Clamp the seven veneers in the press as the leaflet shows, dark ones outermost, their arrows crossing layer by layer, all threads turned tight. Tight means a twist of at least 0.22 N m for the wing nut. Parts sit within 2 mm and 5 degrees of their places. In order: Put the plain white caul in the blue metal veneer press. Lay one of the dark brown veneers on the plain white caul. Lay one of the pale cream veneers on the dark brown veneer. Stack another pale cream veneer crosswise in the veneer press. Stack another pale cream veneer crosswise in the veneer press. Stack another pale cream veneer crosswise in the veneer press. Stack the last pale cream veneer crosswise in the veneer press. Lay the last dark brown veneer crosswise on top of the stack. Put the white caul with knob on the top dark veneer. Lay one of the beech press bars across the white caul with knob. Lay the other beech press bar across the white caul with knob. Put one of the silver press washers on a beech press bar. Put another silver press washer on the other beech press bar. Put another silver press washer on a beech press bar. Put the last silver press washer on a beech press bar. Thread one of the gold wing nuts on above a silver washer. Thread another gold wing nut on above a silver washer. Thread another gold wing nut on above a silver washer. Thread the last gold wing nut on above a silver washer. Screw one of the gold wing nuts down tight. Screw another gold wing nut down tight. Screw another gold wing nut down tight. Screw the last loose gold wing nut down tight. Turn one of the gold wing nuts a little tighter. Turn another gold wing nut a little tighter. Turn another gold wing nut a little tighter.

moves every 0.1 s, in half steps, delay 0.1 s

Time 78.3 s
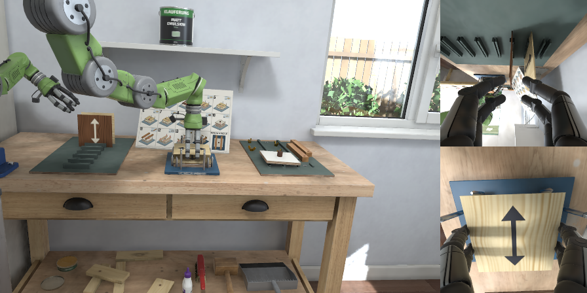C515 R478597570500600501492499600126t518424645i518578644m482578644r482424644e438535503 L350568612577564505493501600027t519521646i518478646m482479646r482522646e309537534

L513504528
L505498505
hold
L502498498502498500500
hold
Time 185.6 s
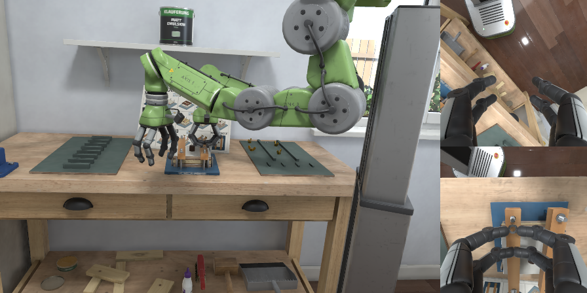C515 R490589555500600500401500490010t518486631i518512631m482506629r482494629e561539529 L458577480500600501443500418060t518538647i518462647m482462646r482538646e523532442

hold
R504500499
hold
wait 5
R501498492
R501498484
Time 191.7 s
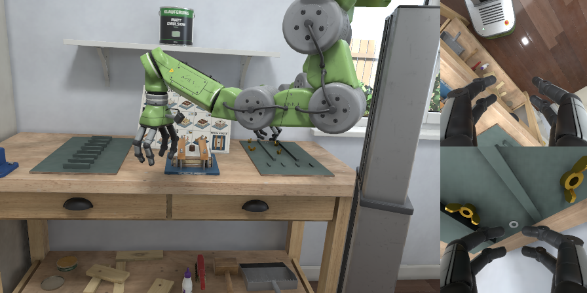C515 R568606670519593532414500550025t518480631i518520631m482520631r482480630e570540574 L458577480500600500443500418060t518538647i518462647m482462646r482538646e523532442

hold
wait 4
R501496496
hold
hold
hold
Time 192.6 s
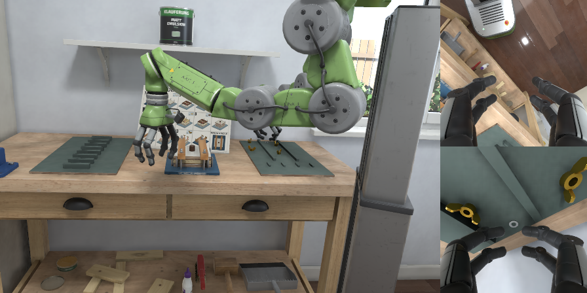C515 R568606670519593533413500550025t518480631i518520631m482520631r482480630e570540573 L458577480500600500443500418060t518538647i518462647m482462646r482538646e523532442

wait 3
R500504500t500501500i500499500m500499500r500501500
R501512504t500503499i500495498m500496498r500504499
R503514504t500502500i500497500m500498500r500502500
R505512503t500501499i500498499m500498499r500502499
R502508500t500503498i500496498m500496498r500504498
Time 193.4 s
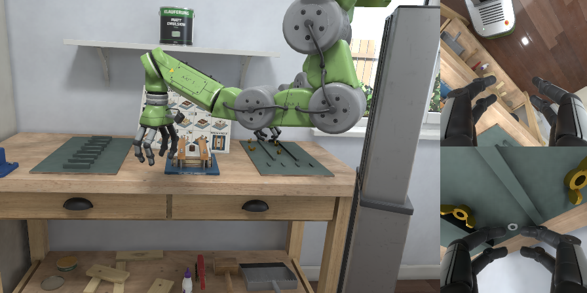C515 R568609671519593532413500550019t518482630i518517630m482518630r482482630e570540575 L458577480500600500443500418060t518538647i518462647m482462646r482538646e523532442

Rt500499500i500499500m500499500r500500501
R502500498t500501500i500497499m500497499r500503499
Ri500498500m500498500r500502500
Rt500502500i500496499m500496499r500504498
R502498498500502500500t500502500m500496499r500504499
Rt500503500i500496499m500496499r500504499
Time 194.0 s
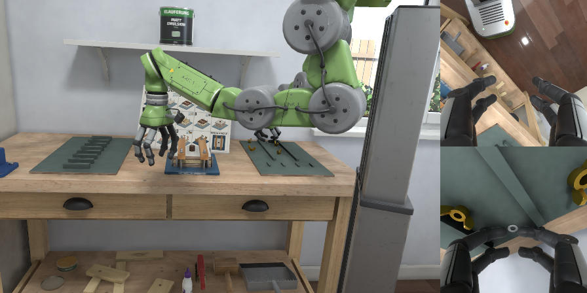C515 R568609671519593532414500550012t518484629i518513628m482513629r482487629e570540575 L458577480500600500443500418060t518538647i518462647m482462646r482538646e523532442

Rt500503500m500497499r500504499
Rm500498500r500502500
Rt500502500i500498500m500500501r500500501
Ri500497500m500500501r500500501
hold
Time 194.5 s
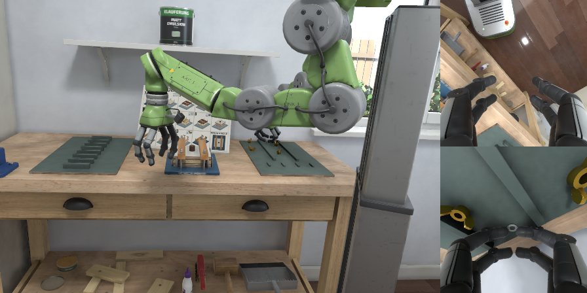C515 R568609671519593532414500551010t518486629i518512629m482510628r482490628e570540575 L458577480500600500443500418060t518538647i518462647m482462646r482538646e523532442

Rt500502500i500496499m500499500r500501500
Rt500503499i500496498m500498499r500502499
Ri500495497r500502499
Rt500504499i500494497m500497499r500503499
Rt500504498i500493496m500497498
R500498498t500505498r500502499
R500484498t500506498i500491496m500496499r500503499
R499464496
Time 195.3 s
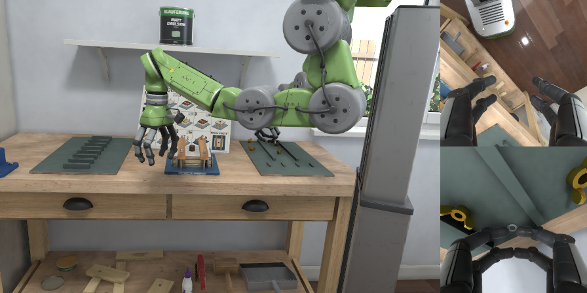C515 R568608671519593532414500551009t518486630i518511630m482507627r482493627e570540575 L458577480500600500443500418060t518538647i518462647m482462646r482538646e523532442

R496442487t500505498i500493497m500499501r500501500
R488430468500504500500i500494498m500501501r500500501
R469436432500510500500i500493497m500500499r500501500
R452454401500514500500i500492496m500499499r500502499
R445464386498516500500t500506497i500491495m500497499
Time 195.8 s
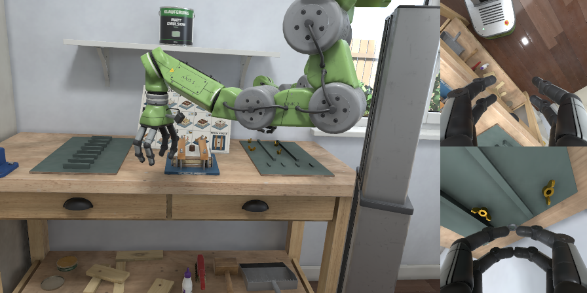C515 R561593657521592532417499556009t518487631i518511631m482507628r482493628e569540563 L458577480500600500443500418060t518538647i518462647m482462646r482538646e523532442

R445466386498516500500t500506496i500490494m500497498r500503498
R441470389498516500500
R436472392498514500500
R423474402
R407478413
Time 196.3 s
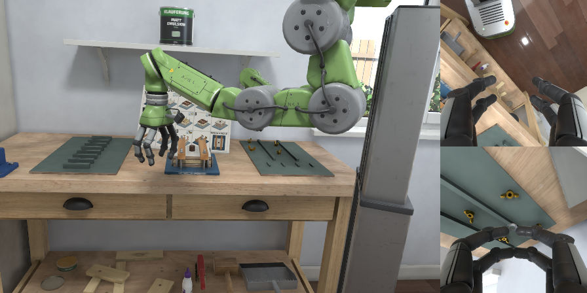C515 R544585628524592530424499565009t518486631i518511631m482506627r482494628e567540544 L458577480500600500443500418060t518538647i518462647m482462646r482538646e523532442

R392484432496494499500
R383490446496486499500
R378492455498484500500
R376492457498486502500
R377492459498488502500
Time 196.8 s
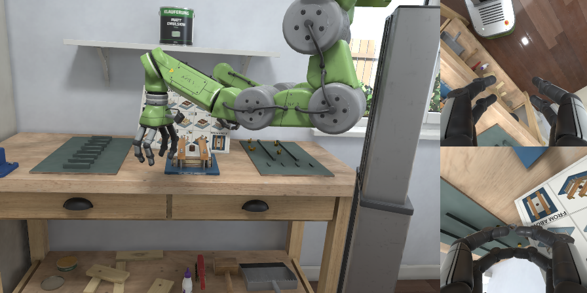C515 R515582614522592531418500557009t518486631i518511631m482506627r482494628e559536542 L458577480500600500443500418060t518538647i518462647m482462646r482538646e523532442

R377492459500492502500
R377492461500494502500
R378492463498494502500
R384494464
R397500468500496502500
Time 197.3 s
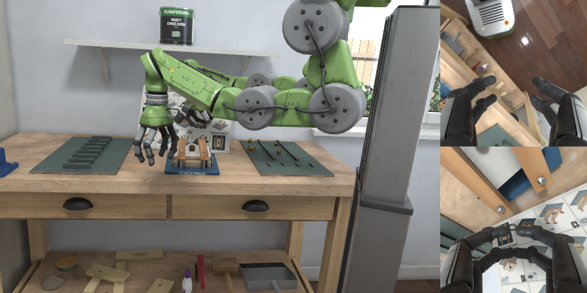C515 R479580603520593532415501552009t518486631i518511631m482506627r482494628e534527546 L458577480500600500443500418060t518538647i518462647m482462646r482538646e523532442

R433516480
R472528491
R495528497
R502518498t500506497i500492495m500499500r500502499
R504510499500498502500t500504498i500494497m500501501r500499501
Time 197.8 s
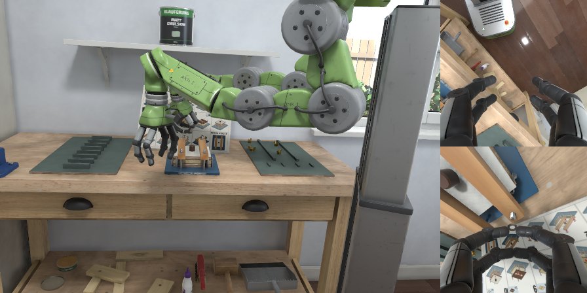C515 R469586600519593532414500551009t518486631i518511631m482506627r482494628e527526547 L458576480500600501443500418060t518538647i518462647m482462646r482538646e523532442

Rt500503498i500495497m500502501r500498501
hold
hold
R502498498
hold
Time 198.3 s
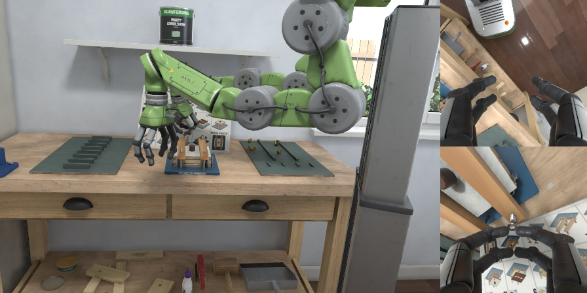C515 R469587600519593532413500550009t518486631i518511630m482508628r482492629e527526546 L458577480500600501443500418060t518538647i518462647m482462646r482538646e523532442

hold
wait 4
R502500500
hold
hold
hold
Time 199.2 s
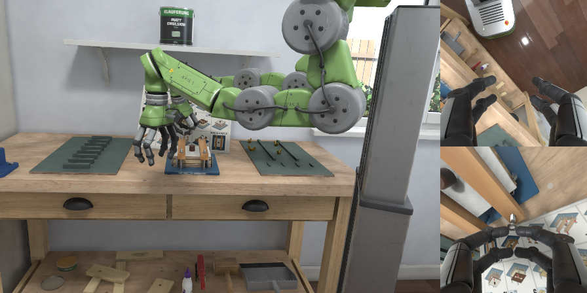C515 R469587600519593532413500550009t518486631i518511630m482508628r482492629e527526547 L458577480500600501443500418060t518538647i518462647m482462646r482538646e523532442

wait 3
R499496492
R494496489
R494498489
R497500492
R499502496
R502502498
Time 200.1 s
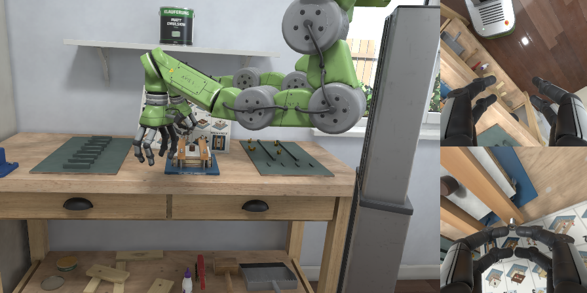C515 R468587598519593532413500550009t518486631i518511630m482508628r482492629e526526546 L458577480500600501443500418060t518538647i518462647m482462646r482538646e523532442

R504504499
R502504500
R502508498
R502508498
R502510498
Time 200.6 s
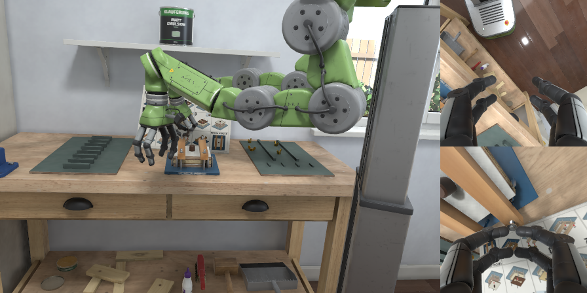C515 R468589598519593532414500550009t518486631i518511630m482508628r482492629e526527546 L458577480500600501443500418060t518538647i518462647m482462646r482538646e523532442

R502508500
R504506499
hold
hold
hold
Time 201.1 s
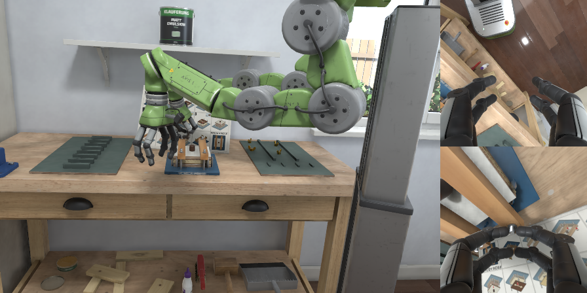C515 R468591598519593532413500550009t518486631i518511630m482508628r482492629e526527546 L458577480500600501443500418060t518538647i518462647m482462646r482538646e523532442

R502498498
Ri500496498
R502498500500502500500t500501500i500499500
Rt500499500i500501500
Rt500498500m500502500r500498500e500508500
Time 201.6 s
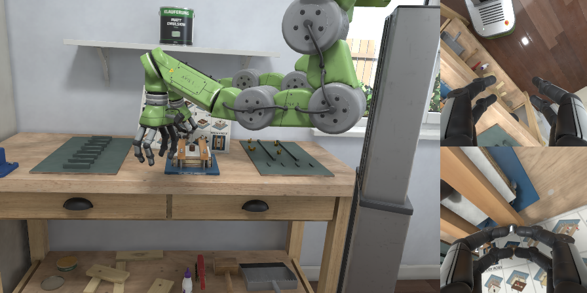C515 R468591598519593532414500551009t518486631i518512631m482508628r482492629e526527546 L458577480500600501443500418060t518538647i518462647m482462646r482538646e523532442

R502500498500498500500t500497500i500503500m500503500r500497500
Rt500494500i500507500m500508501r500491501
R504494497t500493500i500507500m500509501r500490501
R510468500500498500500t500493500i500506500m500508501r500492501
R521444506498490500500t500498500m500505501
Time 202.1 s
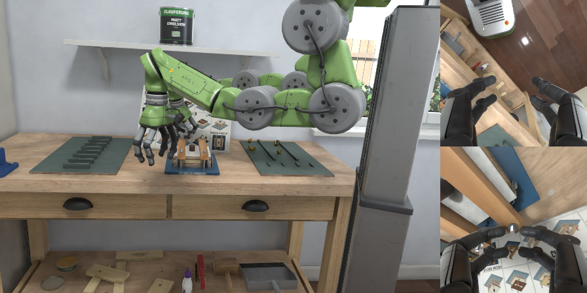C515 R468590598519593532413500550023t518480631i518518630m482516629r482483630e526528546 L458577480500600501443500418060t518538647i518462647m482462646r482538646e523532442

R560452518492472501500t500501500r500498501
R601474529486456501500
R622488535484446501500
R624492536482442501500t500501500
R622496537482442499500
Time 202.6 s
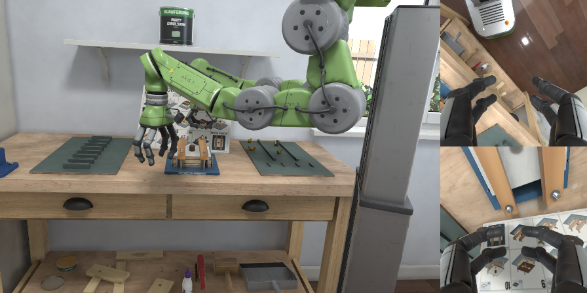C515 R493581606504597526401502510025t518480630i518520630m482519630r482480631e551534544 L458576480500600501443501418060t518538647i518462647m482462646r482538646e523532442

R621498537484442499500
R619506539483442497500
R617516540483440495500
R613528539483440495500
R609542539484442493500
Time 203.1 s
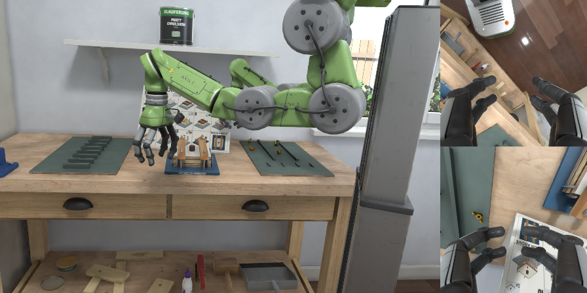C515 R524584617496599509411500455024t518480630i518520630m482519630r482480631e566538546 L458577480500600501443501418060t518538647i518462647m482462646r482538646e523532442

R600554537488444490500
R585562533490450490500
R554562519493468493500
R525558506497486496500
R508544499
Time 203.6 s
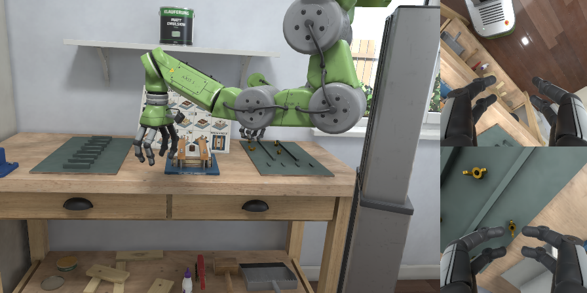C515 R542599624500600499433499426024t518480630i518520630m482519630r482480631e569543552 L458577480500600500443500418060t518538647i518462647m482462646r482538646e523532442

R502528498
R500512498
R500502498502500500500
hold
hold
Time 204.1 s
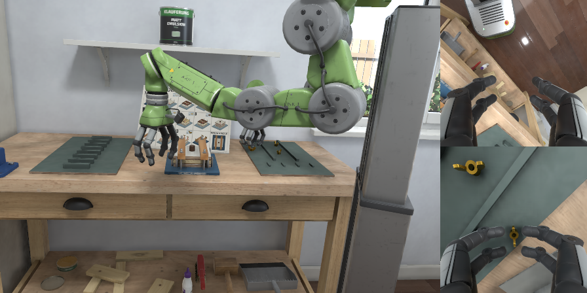C515 R543605624500600500433500425024t518480630i518520630m482519630r482480631e569545552 L458577480500600500443500418060t518538647i518462647m482462646r482538646e523532442

hold
R500506498502496502500t500505500i500495500m500496501r500505500
R498514498502492502500
R499518496500494500500i500495500m500495500r500505500
R500516498t500503500i500495500m500495500r500505500
R502510498i500495500m500495500r500505500
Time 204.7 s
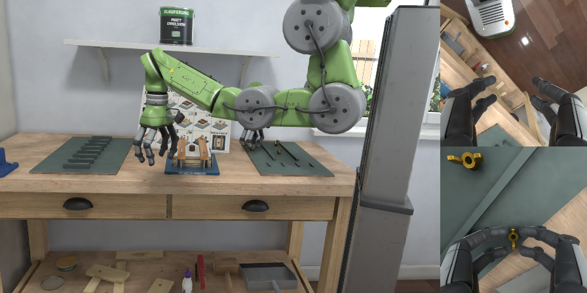C515 R542608624500600500436500423015t518485630i518516630m482516631r482485631e569547552 L458577480500600500443500418060t518538647i518462647m482462646r482538646e523532442

Rt500503500i500495500m500495500r500505500
Rt500503500i500495500m500495500r500505500
Rt500504500i500495500m500495500r500505500
Rt500504500i500495500m500495500r500505500
Rt500504500i500495500m500500499r500500499
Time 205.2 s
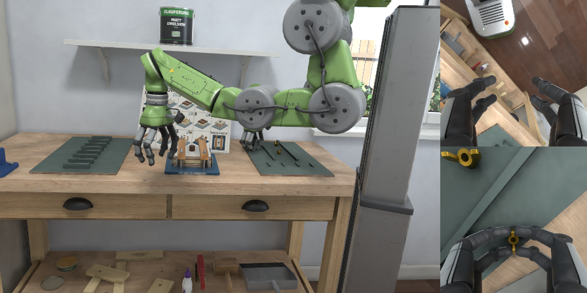C515 R542609624500600500436500423003t518490631i518508631m482509631r482491631e569547552 L458577480500600500443500418060t518538647i518462647m482462646r482538646e523532442

Rt500502498i500495497m500494496r500506496
Rt500509492i500484488m500483487r500517487
Rt500516486i500475478m500474479r500526479
Rt500518486i500474477m500473477r500528477
R502496498t500517487m500473478
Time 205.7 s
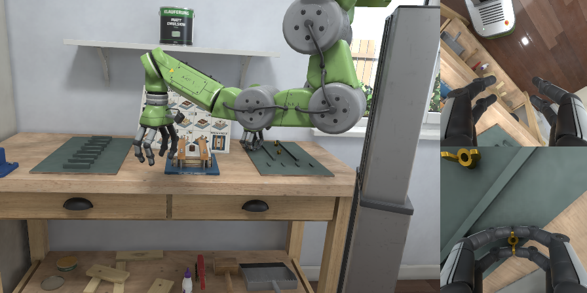C515 R542609624500600500436500423000t519492629i518507630m482507630r482492630e569547552 L458577480500600500443500418060t518538647i518462647m482462646r482538646e523532442

R502482498
R501464496
R499440486
R495426470
R475430441
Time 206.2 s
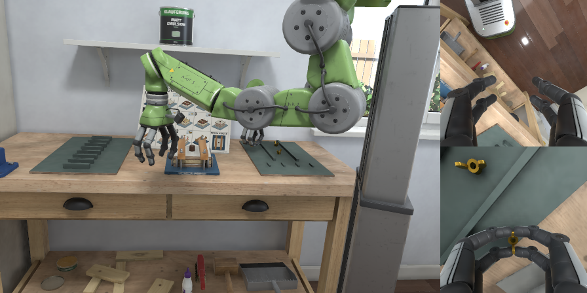C515 R542602623500600500436500423000t519492629i518507630m482507630r482492630e569545551 L458577480500600500443500418060t518538647i518462647m482462646r482538646e523532442

R449440422
R419448431
R394454452
R382458464
R379462469
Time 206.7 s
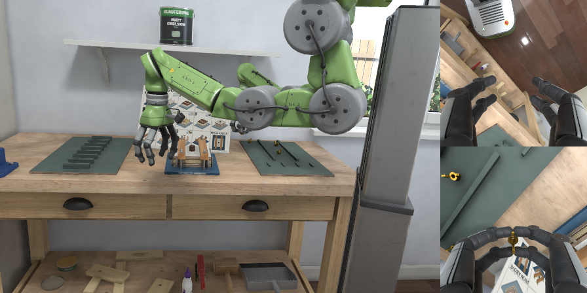C515 R522585607500600501436501423000t519492629i518507630m482507630r482492630e563536544 L458576479500600501443500418060t518538647i518462647m482462646r482538646e523532442

R379470469
R378476467
R378484465
R376492467
R385502470
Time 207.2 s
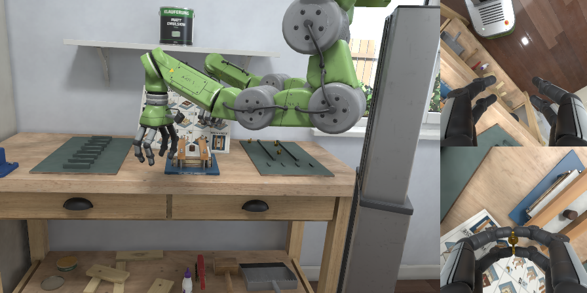C515 R488579598501600500436501423000t519492629i518507630m482507630r482492630e544528550 L458577480500600500443500418060t518538647i518462647m482462646r482538646e523532442

R402510473
R442522482
R481532493
R500530498
R504520499
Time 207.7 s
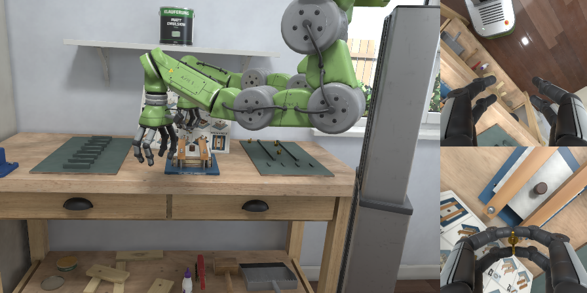C515 R471584594501600500436501423000t519492629i518507630m482507630r482492630e535527551 L458577480500600501443500418060t518538647i518462647m482462646r482538646e523532442

Rt500516488i500473476
R502502498
hold
hold
hold
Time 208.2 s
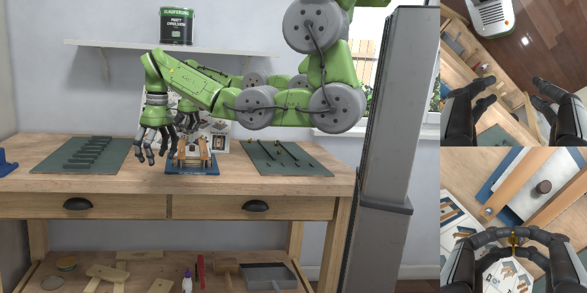C515 R471587594500600500436500423000t519492629i518507630m482507630r482492630e535528551 L458577480500600500443500418060t518538647i518462647m482462646r482538646e523532442

hold
hold
hold
hold
R500498498
R494500499
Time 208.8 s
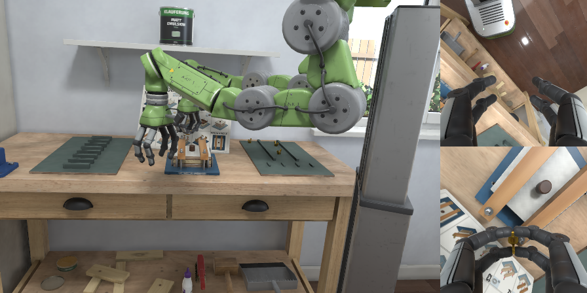C515 R471587594500600500436500423000t519492629i518507630m482507630r482492630e535528551 L458577480500600501443500418060t518538647i518462647m482462646r482538646e523532442

R491500497
R491498497
R491498496
R489498496
R489496498
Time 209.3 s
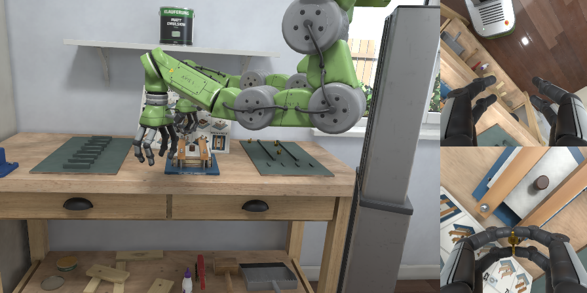C515 R468587593500600500436500423000t519492629i518507630m482507630r482492630e533527552 L458577480500600501443500418060t518538647i518462647m482462646r482538646e523532442

R491498497
R491500497
R494502499
R498502498
R500502498
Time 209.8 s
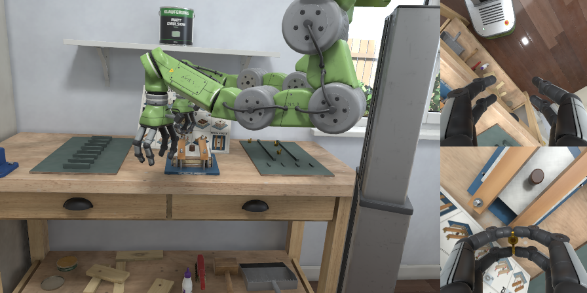C515 R465588593500600500436500423000t519492629i518507630m482507630r482492630e531527552 L458577480500600501443500418060t518538647i518462647m482462646r482538646e523532442

R502502498
R502504498
R502506500
R502506500
R502506498500516502500
